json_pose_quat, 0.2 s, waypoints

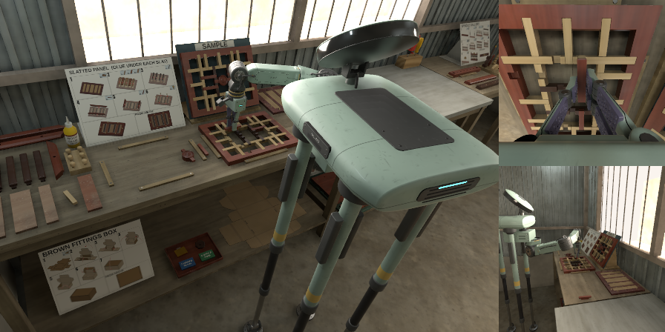R 609 158 66, 0 0 -100, 98 19 0, 13. Base. Camera -547 612 861, 70 -34 -63, -35 -93 11
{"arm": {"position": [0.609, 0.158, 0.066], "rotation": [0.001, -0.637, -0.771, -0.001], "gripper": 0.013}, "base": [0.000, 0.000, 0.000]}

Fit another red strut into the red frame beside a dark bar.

{"arm": {"position": [0.610, 0.155, 0.056], "rotation": [0.001, -0.638, -0.770, -0.001], "gripper": 0.000}, "base": [-0.001, 0.000, 0.000]}
